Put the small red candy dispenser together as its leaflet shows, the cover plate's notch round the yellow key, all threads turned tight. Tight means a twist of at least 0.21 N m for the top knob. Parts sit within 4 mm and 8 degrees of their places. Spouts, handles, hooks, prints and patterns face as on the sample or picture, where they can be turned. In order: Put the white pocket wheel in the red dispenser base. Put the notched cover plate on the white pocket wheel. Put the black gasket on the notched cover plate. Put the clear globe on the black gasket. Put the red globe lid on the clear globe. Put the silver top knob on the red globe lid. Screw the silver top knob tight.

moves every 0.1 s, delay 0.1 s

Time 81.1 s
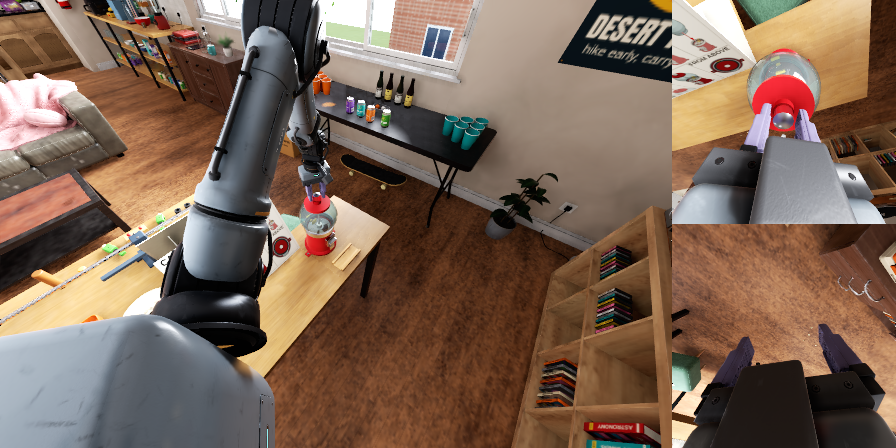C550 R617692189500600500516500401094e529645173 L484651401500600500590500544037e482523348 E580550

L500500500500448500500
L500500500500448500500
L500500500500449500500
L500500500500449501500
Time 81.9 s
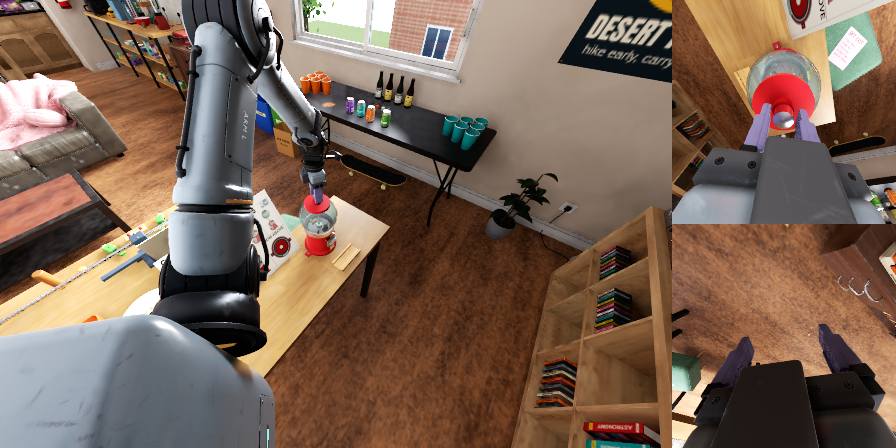C550 R617692189500600500516500401094e528645173 L484651401500600500455501589037e464523352 E580550

L500500500500448501500
L500500500500448500500
L500500500500449500500
L500501500500449500500
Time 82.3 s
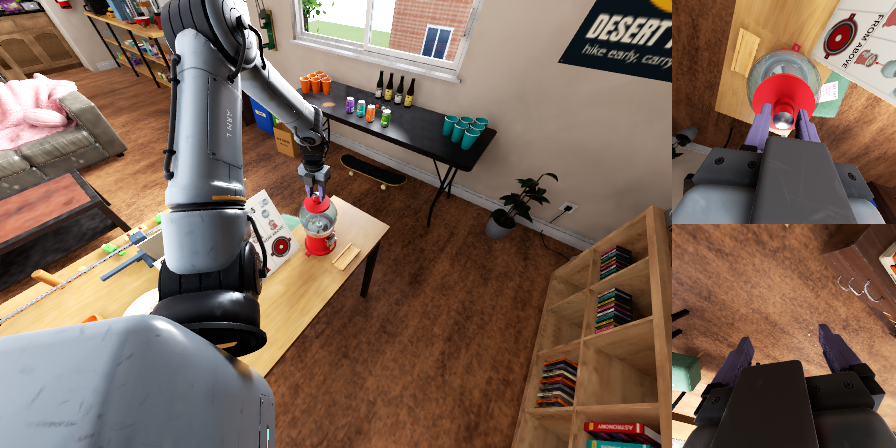C550 R617691189500600500516500401094e529645173 L484650401501600500405501531037e455525353 E580550

L501500500500448500500e486508504
L500500500499448501500
L500500500500448501500
L500500500500449500500
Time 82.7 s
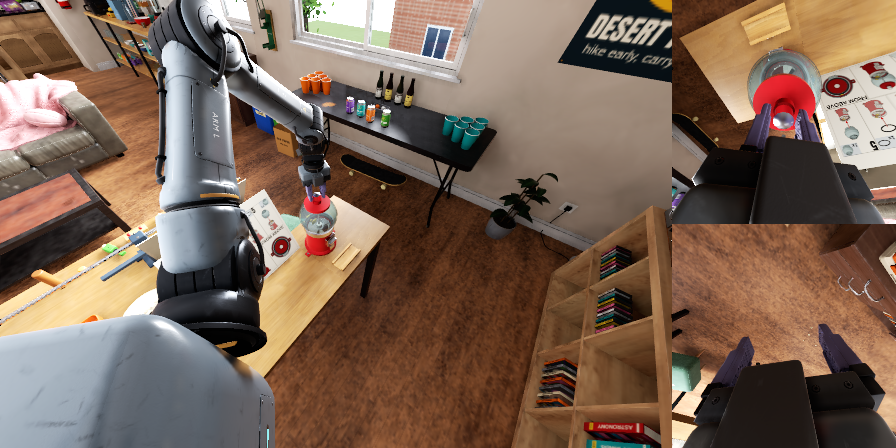C550 R617692189500600500516500401094e529645173 L484651401500600499411500455037e448529355 E580550

L499500500500449500500
L500501500500448500500
L500500500500448500500
L500500500499451500482
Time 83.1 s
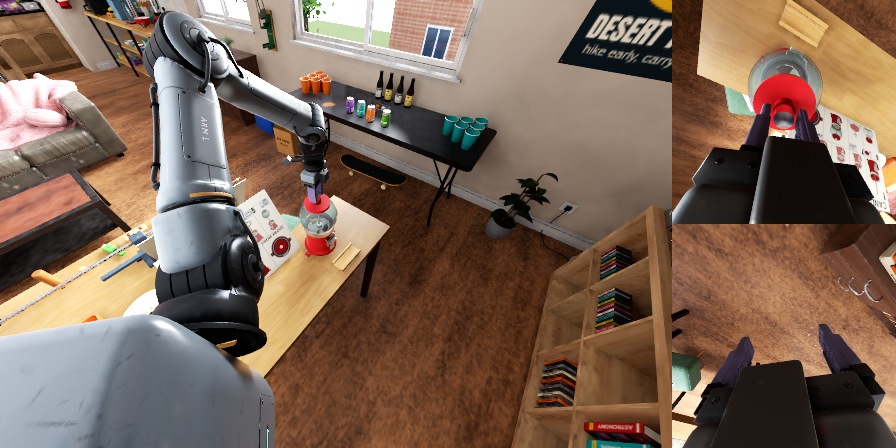C550 R617692189500600500516500401094e529645173 L484651401501600500469500405037e441535357 E580550

L500500500499464500500e496506502
L500500500500478501500
L500500500500490501500
L500500500500497500500
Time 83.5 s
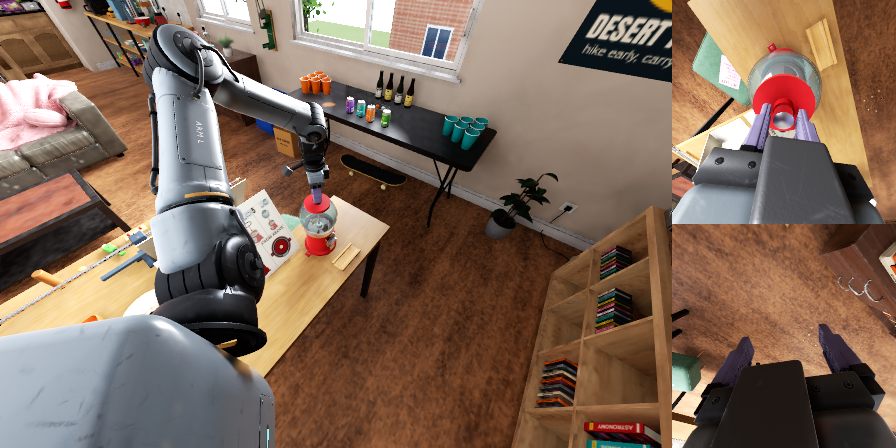C550 R617692189500600500516500401094e529645173 L484651401500600500524500403037e439538358 E580550

L500500500
hold
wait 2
L500500500500524500500
L500500500500547500500
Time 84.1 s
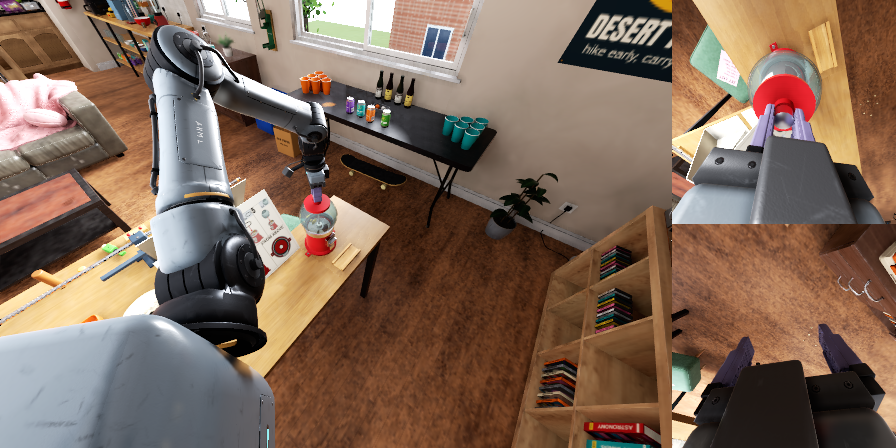C550 R617692189500600500516500401094e529645173 L484651401500600500527500404027e438538358 E580550

L500500500500554499500
L500500500500555499500
L500500500500555500500
L500500500500555500500
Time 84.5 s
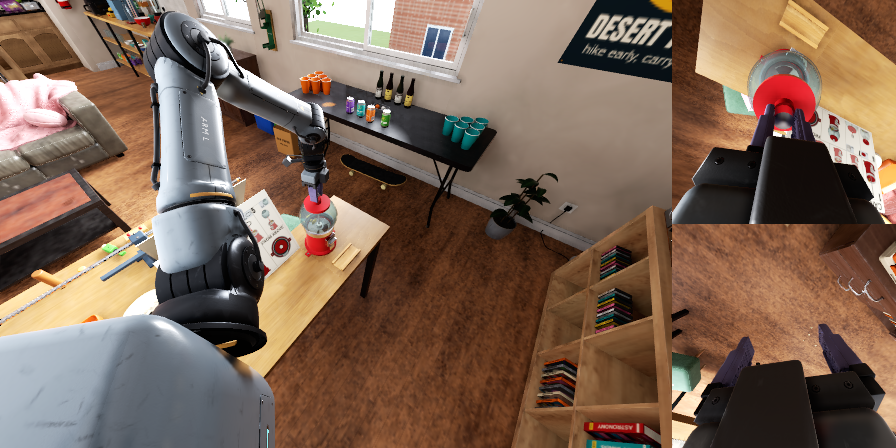C550 R617692189500600500516500401094e529645173 L484651401501600499453500412027e443533357 E580550

L500500500500555500500e518487495
L500500500501555500500
L500500500501555499500
L500500500500555500500
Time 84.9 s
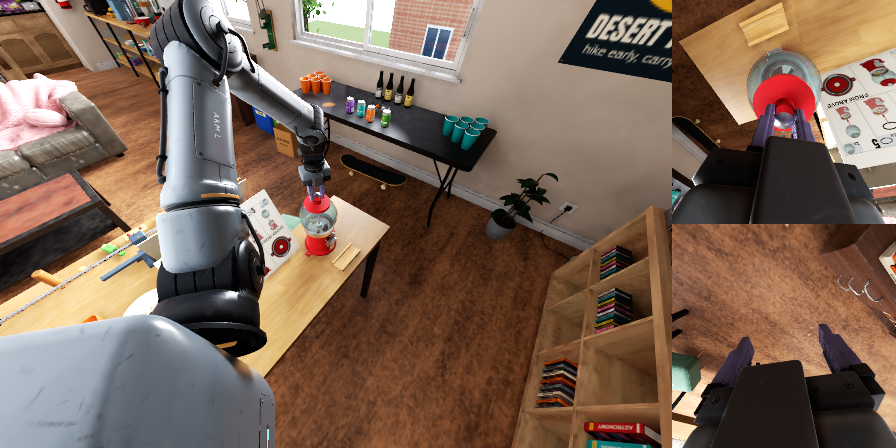C550 R617692189500600500516500401094e529645173 L484651401500600500403500476027e450528355 E580550

L500500500500555500500
L500500500500555499500e521491495
L500500500500555500500
L500500500500555500500
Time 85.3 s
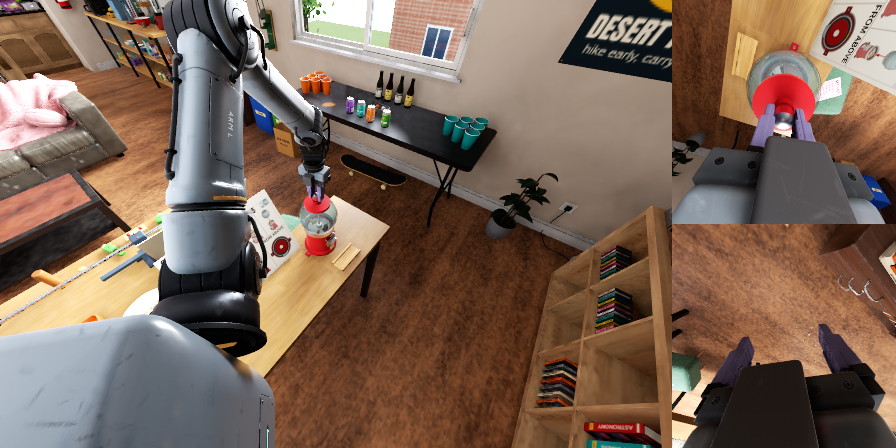C550 R617692189500600500516500401094e529644173 L484651401500600500417500556027e459524353 E580550

L500500500500555499500
L500500500500555500500
L500500500500555500500
L500500500500555500500
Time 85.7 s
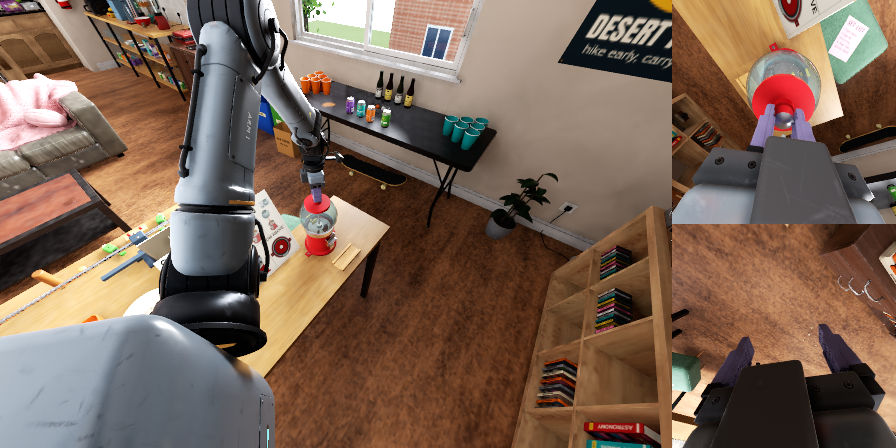C550 R617692189500600500516500401094e529645173 L484651401500600500487500599027e468523351 E580550

L500500500500555500500e525500495
L500500500500555500500
L500500500500555500500
L500500500500555500500
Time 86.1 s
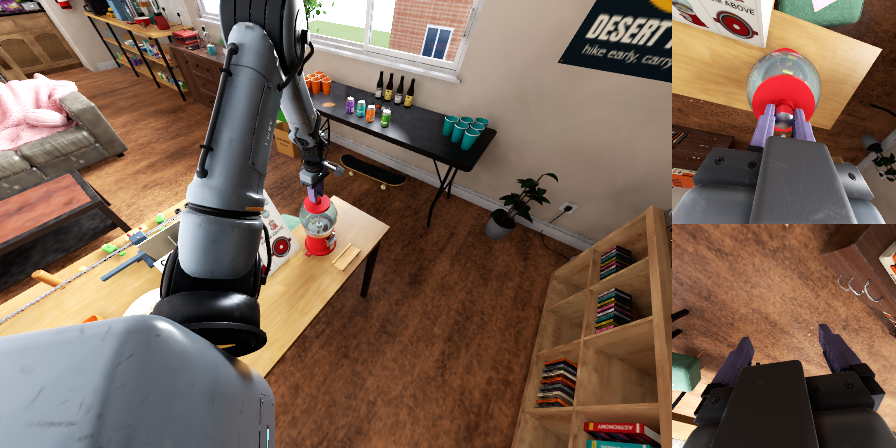C550 R617692189500600500516500401094e529645173 L484651401500600500565500576027e478523349 E580550

L500500500500555500500
L500500500500552499510
L500500500500538499500
L500500500500523500500
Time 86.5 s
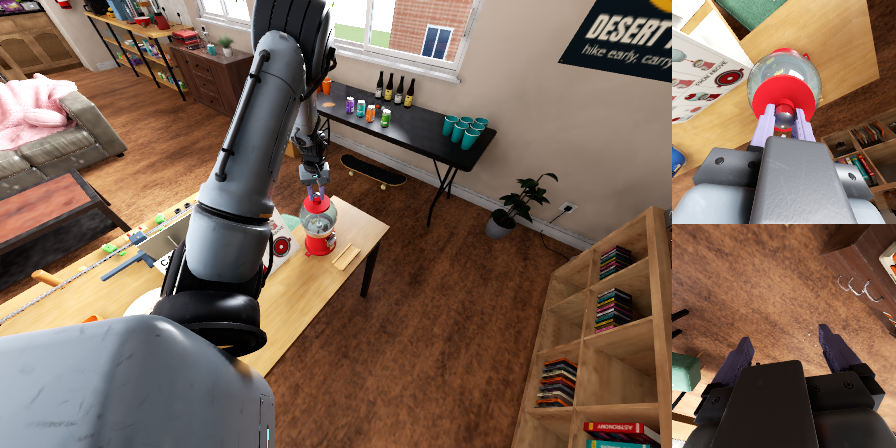C550 R617692189500600500516500401094e529645173 L484651401500600500600500505027e487525347 E580550

L500500500500511500500
hold
hold
hold
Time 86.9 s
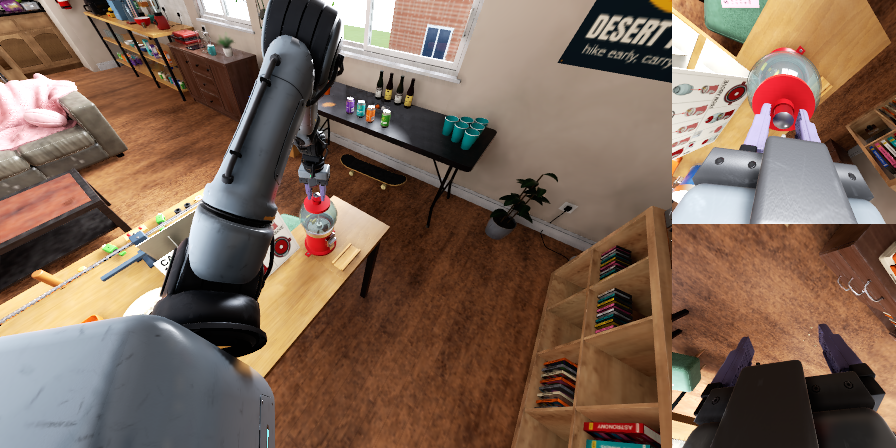C550 R617692189500600500516500401094e528645173 L484651401500600499599499483037e489526347 E580550

hold
L500500500500478500500e495498500
L500500500500456500500
L500500500500448500500
L500500500500448500500
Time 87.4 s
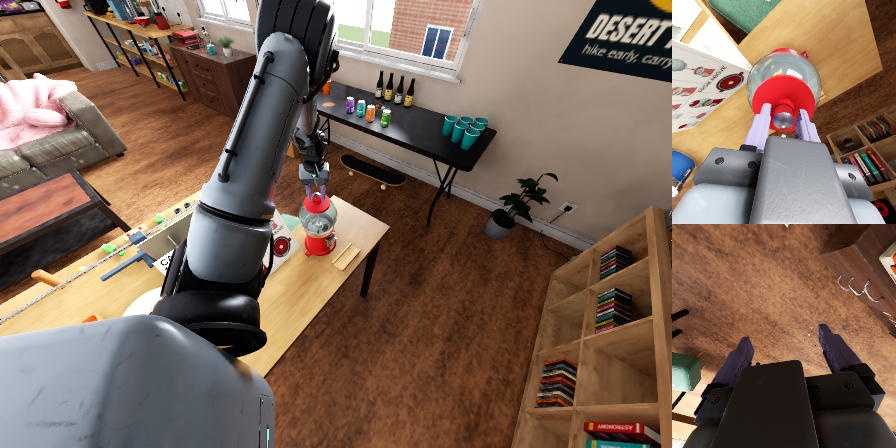C550 R617692189500600500516500401094e529645173 L484651401501600500599499516037e486525347 E580550

L500500500500449500500
L500500500500449501500
L500500500499448500500
L500500500500448500500
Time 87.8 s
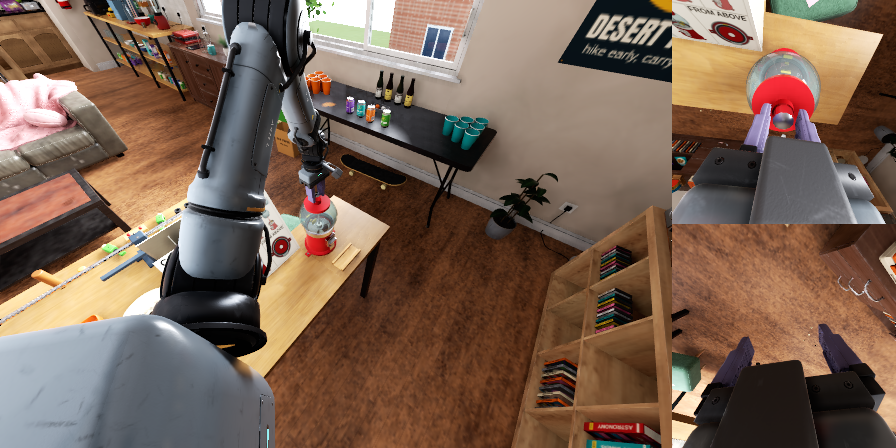C550 R617692189500600500516500401094e529645173 L484651401500600500559500581037e477523349 E580550

L499500500500449500500e482500504
L500500500500449500500
L501500500500448500500
L501500500500448500500
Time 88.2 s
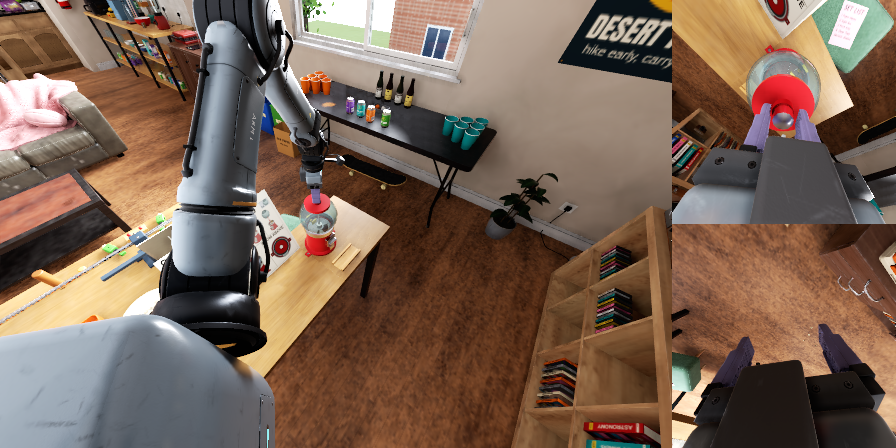C550 R617692189500600500516500401094e529645173 L484651401501600500484500599037e468523351 E580550

L500500500500449501500
L499500500500449501500
L500500500500449500500
L500500500500448500500
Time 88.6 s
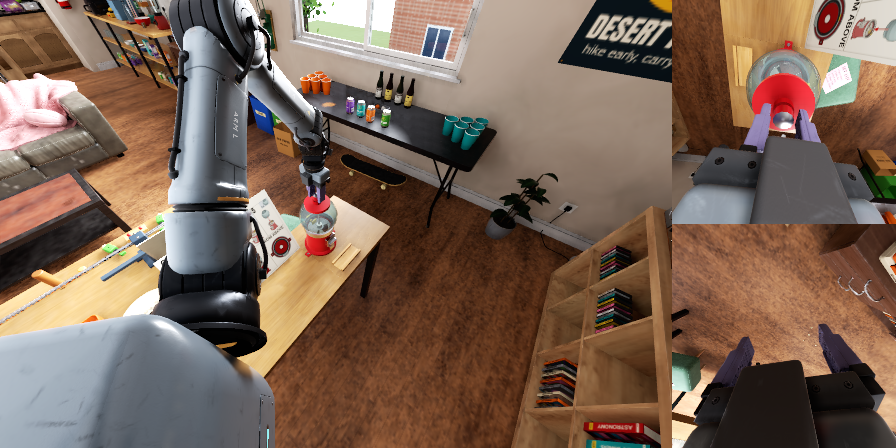C550 R617692189500600500516500401094e529645173 L484651401500600500419500559037e459525353 E580550

L500500500500448500500e485507504
L500500500500448500500
L500500500500449500500
L500500500500449500500
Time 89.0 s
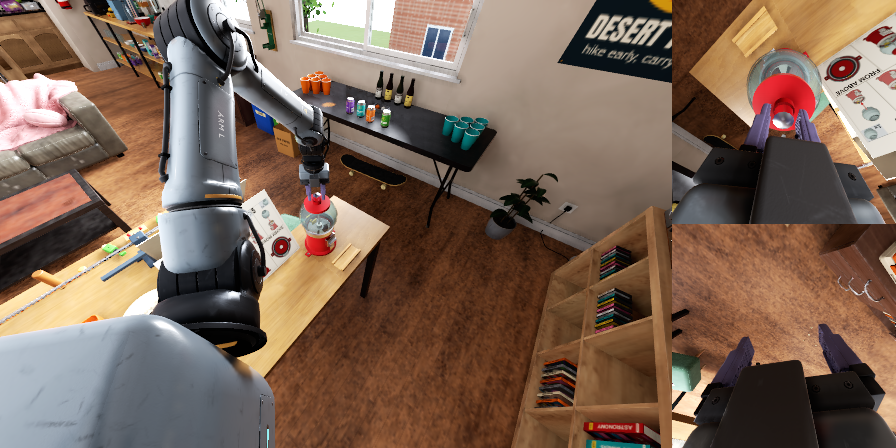C550 R617692189500600500516500401094e528645173 L484651401500600500401500484037e451528355 E580550

L500500500499448500500
L500500500499448500500
L500501500500449501500
L500500500500449501500
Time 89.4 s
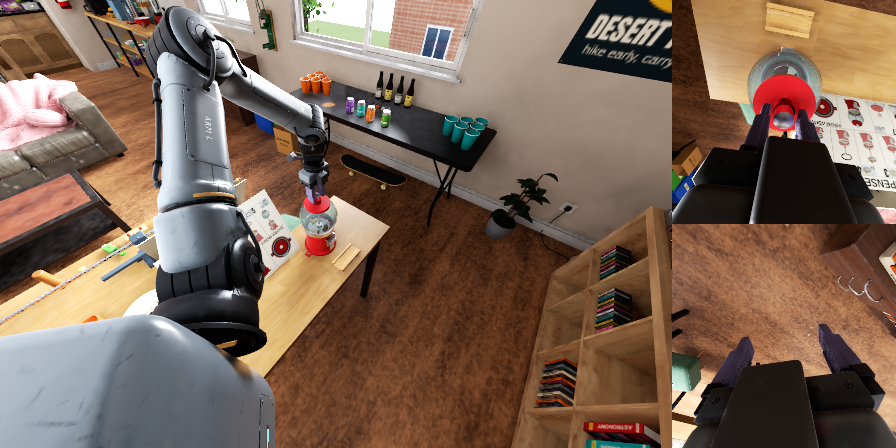C550 R617692189500600500516500401094e528645173 L484651401501600499442500418037e443533357 E580550

L500500500500449500500e490509502
L500500500500451500481
L500500500500463500500
L500500500500478500500
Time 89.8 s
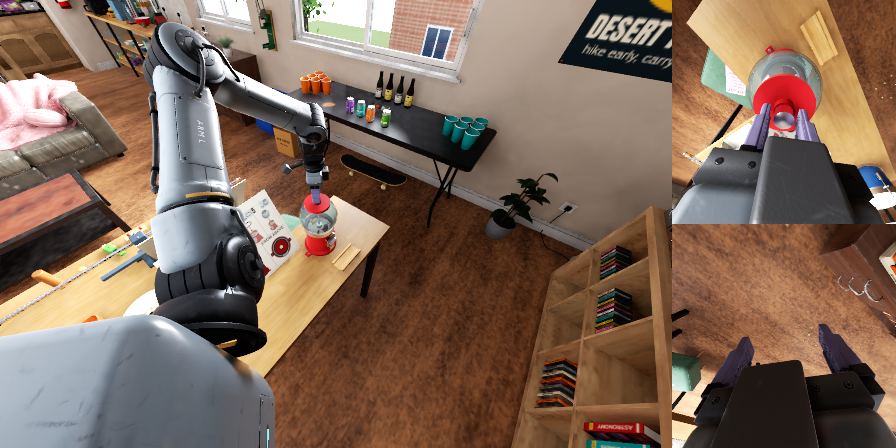C550 R617692189500600500516500401094e528645173 L484651401500600500515500401037e439538358 E580550

L500500500500490500500
hold
hold
hold
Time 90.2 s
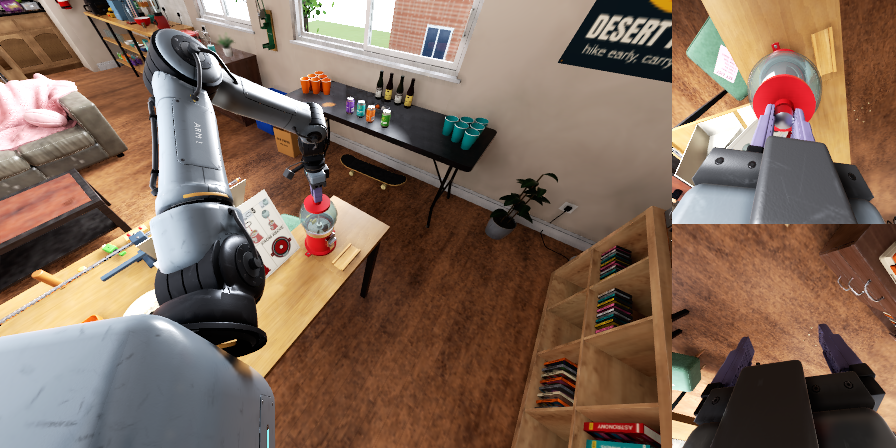C550 R617692189500600500516500401094e529645173 L484651401501600500535500406027e437539358 E580550

hold
L500500500500522500500
L500500500500543500500
L500500500500551500500
L500500500500552500500
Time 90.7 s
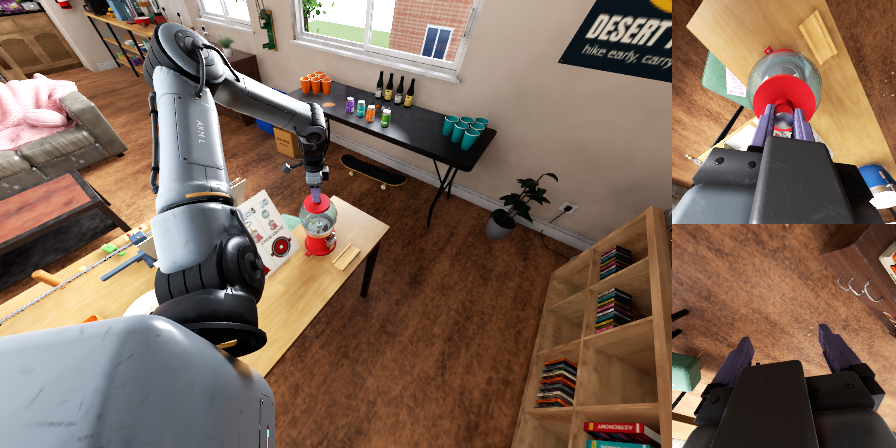C550 R617692189500600500516500401094e529645173 L484651401501600500494500400027e439537358 E580550

L500500500500552500500e515487496
L500500500500551500500
L500500500500552500500
L500500500501552500500
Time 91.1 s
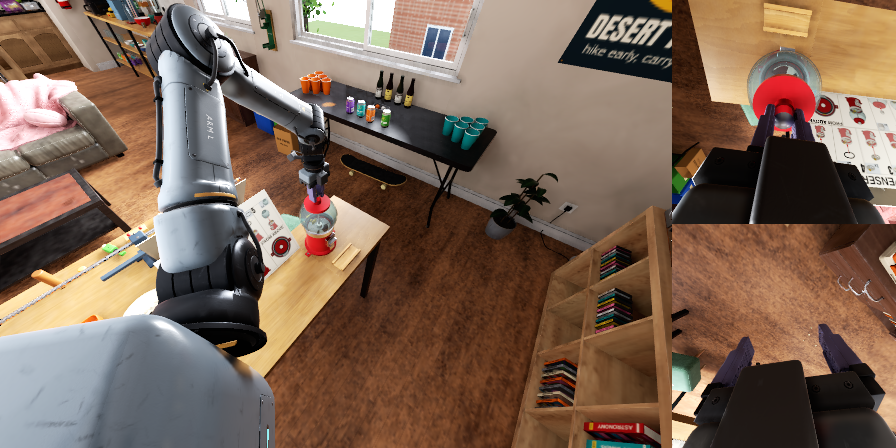C550 R617692189500600500516500401094e529645173 L484651401500600499425500434027e445532356 E580550

L500500500501551500500
L500500500500551500500
L500500501500552500500e519490496
L500500501500552499500
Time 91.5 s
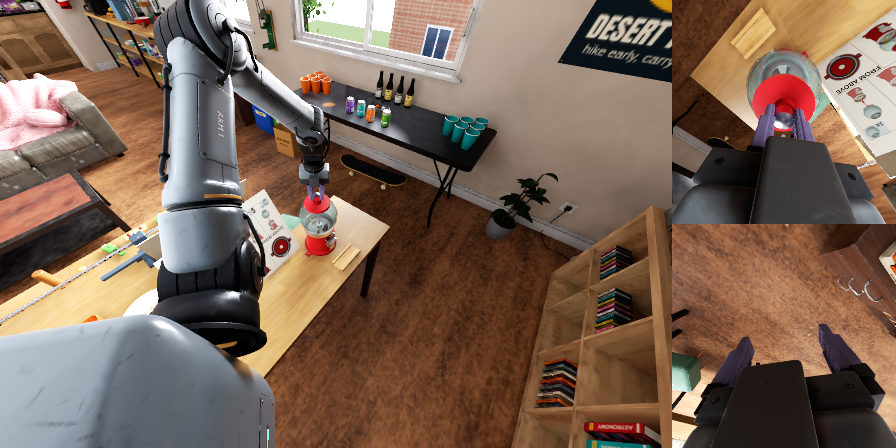C550 R617692189500600500516500401094e529645173 L484651401500600500400500506027e452528355 E580550

L500500501500552499500
L500500500500552500500
L500500500500552500500
L500500500500551500500e522495495
